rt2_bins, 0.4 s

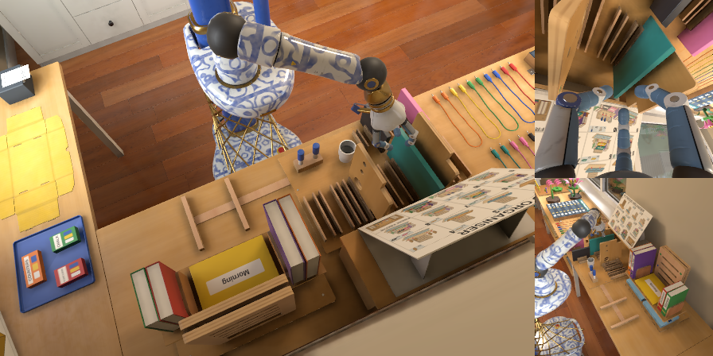R 572 291 255, 34 32 -88, -11 95 31, 37, tips 0 -27 146, 23 13 146, -23 13 147. Base. Camera 929 -170 1129, -42 9 -90, 39 92 -9

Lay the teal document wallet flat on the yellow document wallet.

0 136 170 88 125 165 131 188 128 128 128 128 128 128 128 128 128 128 128 128
